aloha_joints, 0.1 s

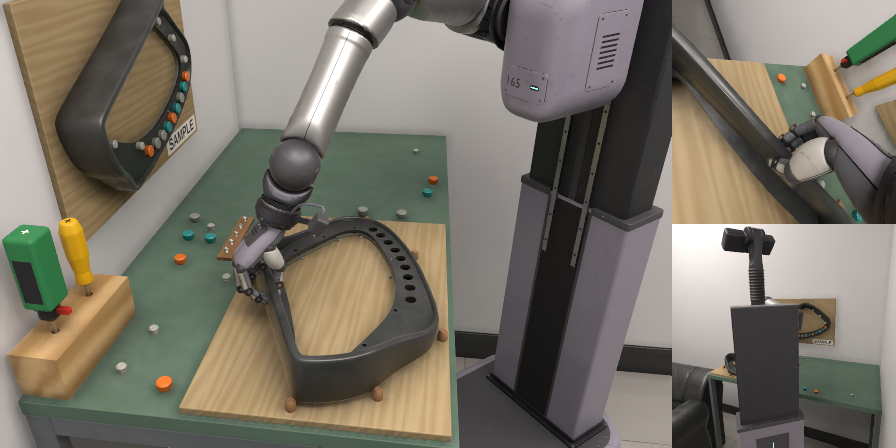R joints 109 -13 10 67 -39 -25 63, 597 -15 66, -22 9 -97, 94 -26 -24, 5, tips 13 31 103, 19 48 103, 4 49 103, -8 36 47. Torso joints 805. Base. Camera 880 645 583, -45 -75 -49, -85 53 -1
[1.900, -0.220, 0.174, 1.167, -0.676, -0.437, 1.104, 0.07, 0.013, 0.031, 0.103, 0.019, 0.048, 0.103, 0.004, 0.049, 0.103, -0.008, 0.036, 0.047, 0.805, 0.000, 0.000, 0.000]

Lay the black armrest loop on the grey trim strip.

[1.861, -0.196, 0.203, 1.113, -0.676, -0.486, 1.064, 0.00, 0.016, 0.059, 0.088, 0.017, 0.035, 0.097, 0.004, 0.040, 0.099, -0.008, 0.035, 0.048, 0.806, 0.000, 0.000, 0.000]
